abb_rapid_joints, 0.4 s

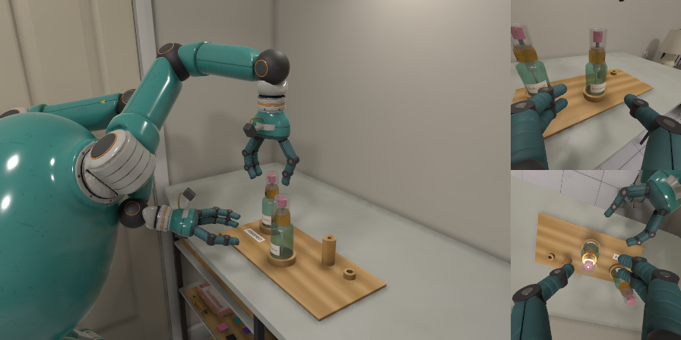R joints 153 8 98 121 55 88 -6, 329 -417 237, 0 2 -100, -1 100 2, 63, tips 0 -41 145, 12 40 146, -12 40 147. L joints 146 -15 -105 104 -163 82 44, 280 -342 95, 62 -75 -23, -77 -64 -1, 83, tips 0 51 146, 12 -49 146, -12 -50 146. Torso joints 384. Camera -326 -880 533, 75 57 -33, 61 -80 -1
T_ROB_R: MoveAbsJ [153.1,7.6,97.8,121.3,55.3,88.0,-6.5], vmax, fine, tool0;
T_ROB_R: g_MoveTo 63.3;
T_ROB_R: Set_thumb [0.0,-40.7,145.5];
T_ROB_R: Set_index [11.5,39.8,146.5];
T_ROB_R: Set_middle [-11.5,39.8,146.5];
T_ROB_L: MoveAbsJ [145.7,-14.5,-105.1,104.1,-162.5,82.3,44.5], vmax, fine, tool0;
T_ROB_L: g_MoveTo 83.2;
T_ROB_L: Set_thumb [0.0,50.6,145.5];
T_ROB_L: Set_index [11.5,-49.4,146.5];
T_ROB_L: Set_middle [-11.5,-49.9,146.4];
Set_torso [384.3];

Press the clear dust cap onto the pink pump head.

T_ROB_R: MoveAbsJ [154.2,3.4,91.0,125.3,50.6,91.8,-9.4], vmax, fine, tool0;
T_ROB_R: g_MoveTo 63.7;
T_ROB_R: Set_index [11.5,40.4,146.6];
T_ROB_R: Set_middle [-11.5,40.3,146.5];
T_ROB_L: MoveAbsJ [145.6,-14.6,-105.3,104.0,-162.6,82.2,44.6], vmax, fine, tool0;
T_ROB_L: g_MoveTo 83.3;
T_ROB_L: Set_thumb [0.0,50.9,145.5];
T_ROB_L: Set_index [11.5,-49.8,146.4];
T_ROB_L: Set_middle [-11.5,-50.3,146.2];
